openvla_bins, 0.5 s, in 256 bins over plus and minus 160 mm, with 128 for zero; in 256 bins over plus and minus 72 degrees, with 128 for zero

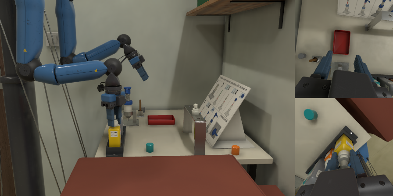R -134 99 1096, 1 98 22, -58 18 -79, 31. L -11 -113 1458, 51 85 16, -6 22 -97, 56. Base. Camera 466, -1 -98 -22

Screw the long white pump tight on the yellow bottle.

128 128 128 128 226 151 67 128 128 128 128 128 128 152 128 128 128
